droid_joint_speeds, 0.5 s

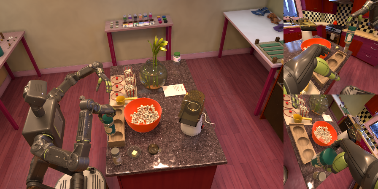R joints 108 39 -65 105 92 -92 37, 441 -99 1254, -1 1 -100, 85 53 0, 57, tips 15 10 124, 24 82 125, 6 82 125, -10 43 56, -22 41 51. L joints 46 70 -20 97 132 -79 0, 404 269 1177, -32 -66 -68, -78 59 -20, 92, tips 15 7 125, 21 -100 125, 4 -100 125, -12 -101 121, -28 -100 104. Torso joints 449. Base. Camera 570 -1069 2267, 7 74 -66, 98 -16 -7

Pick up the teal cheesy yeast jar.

[0.00, 0.00, 0.00, 0.00, 0.00, 0.00, 0.00, 0.56, 0.000, 0.000, 0.000, 0.000, 0.000, 0.000, 0.000, 0.000, 0.000, 0.000, 0.000, 0.000, 0.000, 0.000, 0.000, 0.00, 0.00, 0.00, 0.00, 0.00, 0.00, 0.00, 0.04, 0.000, 0.000, 0.000, 0.000, 0.000, 0.000, 0.000, 0.000, 0.000, 0.000, 0.000, 0.000, 0.000, 0.000, 0.000, 0.000, 0.012, 0.041, -0.036]
